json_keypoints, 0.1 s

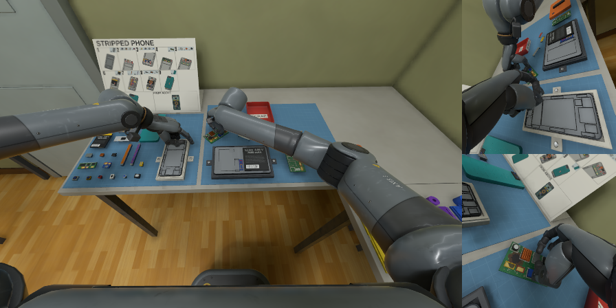R 678 58 808, -2 0 -100, 85 52 -1, 5, tips 17 30 108, 25 60 110, 6 44 64, -13 42 57. L 542 202 861, -3 5 -100, -53 85 6, 0, tips 35 -77 95, 30 -110 121, 6 -40 65, -13 -38 59. Base. Head 0 52. Camera 125 -1 1338, 62 0 -78, -1 -100 0
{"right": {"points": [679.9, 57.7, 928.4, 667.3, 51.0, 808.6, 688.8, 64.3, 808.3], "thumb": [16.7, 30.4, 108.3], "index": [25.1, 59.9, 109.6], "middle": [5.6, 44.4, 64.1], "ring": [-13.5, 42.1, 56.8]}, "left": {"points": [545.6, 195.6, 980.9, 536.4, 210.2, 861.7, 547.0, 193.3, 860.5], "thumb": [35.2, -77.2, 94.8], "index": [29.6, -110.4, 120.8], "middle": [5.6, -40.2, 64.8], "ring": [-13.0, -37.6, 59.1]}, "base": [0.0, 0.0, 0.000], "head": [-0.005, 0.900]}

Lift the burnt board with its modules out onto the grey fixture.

{"right": {"points": [680.3, 58.1, 927.2, 669.6, 52.5, 807.4, 686.6, 63.0, 807.1], "thumb": [17.2, 31.8, 107.3], "index": [25.1, 58.9, 108.6], "middle": [5.6, 44.0, 64.1], "ring": [-13.5, 42.2, 56.8]}, "left": {"points": [545.9, 195.6, 980.8, 536.6, 210.2, 861.7, 547.3, 193.3, 860.4], "thumb": [35.7, -77.2, 94.8], "index": [29.8, -109.8, 120.7], "middle": [5.6, -39.9, 65.4], "ring": [-12.8, -37.5, 59.6]}, "head": [-0.006, 0.897]}
